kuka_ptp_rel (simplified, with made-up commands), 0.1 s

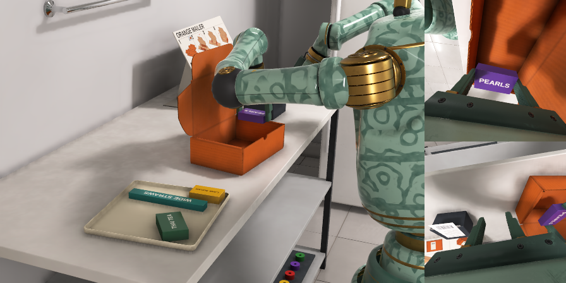R joints 127 65 -122 135 84 -71 82, 476 -238 131, 46 13 -88, -26 96 1, 45. L joints 90 6 -76 84 114 -111 24, 511 -55 110, 1 -17 -99, 100 6 0, 79. Torso joints 234. Base. Camera -284 1415 632, 50 -79 -34, -84 -54 1

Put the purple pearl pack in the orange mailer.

R: PTP_REL {A1 -0.02, A2 0.13, A3 -0.02, A4 -0.02, A5 -0.02, A6 0.08, A7 -0.16}
L: PTP_REL {A1 0.07, A2 -0.25, A3 -0.11, A4 -0.02, A5 0.01, A6 0.02, A7 0.25}
L: GRIP(74.5)
